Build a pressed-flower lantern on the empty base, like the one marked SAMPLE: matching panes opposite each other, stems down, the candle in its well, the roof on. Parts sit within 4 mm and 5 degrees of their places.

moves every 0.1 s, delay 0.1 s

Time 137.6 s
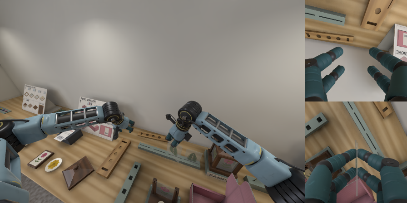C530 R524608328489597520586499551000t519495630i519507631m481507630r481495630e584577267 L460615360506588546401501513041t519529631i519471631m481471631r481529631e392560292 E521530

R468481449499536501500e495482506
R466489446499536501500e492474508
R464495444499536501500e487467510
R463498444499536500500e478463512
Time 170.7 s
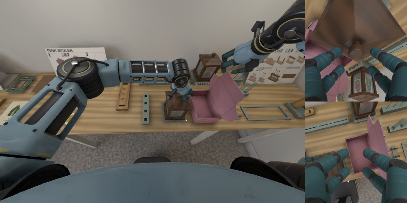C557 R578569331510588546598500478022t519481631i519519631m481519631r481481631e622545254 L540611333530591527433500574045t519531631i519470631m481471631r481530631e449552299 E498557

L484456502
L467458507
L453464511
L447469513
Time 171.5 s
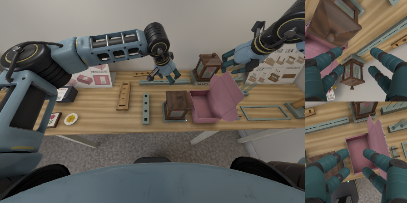C557 R579569331510588546598500478022t519481631i519519631m481519631r481481631e623545254 L517588339531591528433500574044t519531631i519470631m481470631r481530631e428542298 E498557

L495498500500500500500
hold
hold
hold
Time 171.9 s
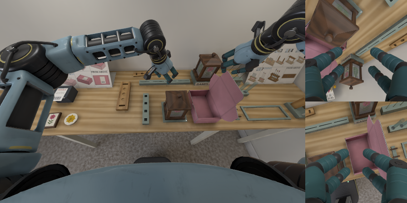C557 R579569331510588546598500478022t519481631i519519631m481519631r481481631e622545254 L516588339531591528433500574044t519531631i519470631m481470631r481530631e427542298 E498557

hold
hold
hold
hold
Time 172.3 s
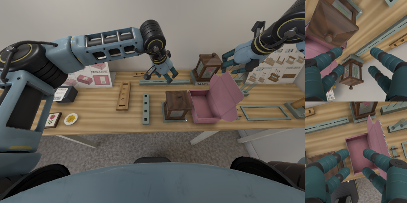C557 R579569331510588546598500478022t519481631i519519631m481519631r481481631e622545254 L516588339530591527433500574044t519531631i519470631m481470631r481530631e427542298 E498557

hold
hold
hold
hold
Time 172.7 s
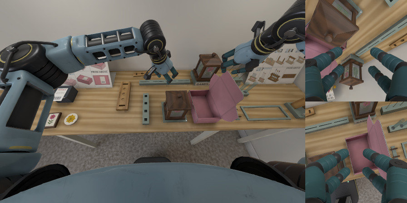C557 R579569331510588546598500478022t519481631i519519631m481519631r481481631e622545254 L516588339530591527433500574044t519531631i519470631m481470631r481530631e427542298 E498557

done
